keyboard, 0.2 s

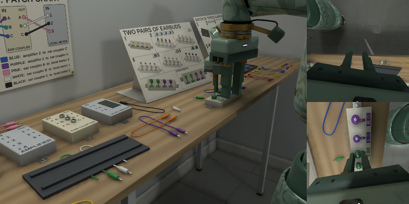R 253 356 1092, 7 99 10, 87 -2 -49, 19. L 177 215 648, 1 100 -1, -77 0 -64, 29. Base. Camera 405, 0 35 94, 100 0 0

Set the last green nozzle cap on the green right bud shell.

R> f2 s1 i1 x9
